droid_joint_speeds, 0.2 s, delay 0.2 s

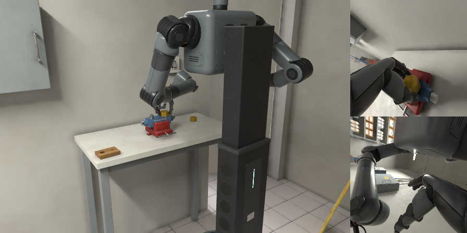R joints -58 13 -2 135 -53 71 20, 277 -130 1229, 83 54 -12, -34 66 67, 96, tips 17 -13 122, 29 106 123, 6 107 125, -18 107 121. L joints 24 11 -66 93 -8 -109 114, 450 5 968, -1 0 -100, -67 -74 0, 44, tips 17 -15 124, 26 -76 126, 6 -76 126, -13 -40 66. Torso joints 863. Base. Camera -834 924 1420, 76 -59 -29, -62 -79 -1

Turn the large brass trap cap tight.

[0.00, 0.00, -0.02, 0.01, -0.02, -0.01, 0.00, 0.00, 0.000, 0.000, 0.000, 0.000, 0.000, 0.000, 0.000, 0.000, 0.000, 0.000, 0.000, 0.000, 0.04, 0.40, -0.20, 0.35, 0.05, 0.42, -0.48, 0.73, 0.007, -0.067, -0.030, -0.002, 0.041, -0.010, 0.000, 0.034, -0.015, 0.000, 0.000, -0.007, 0.001, 0.000, 0.000, 0.00]
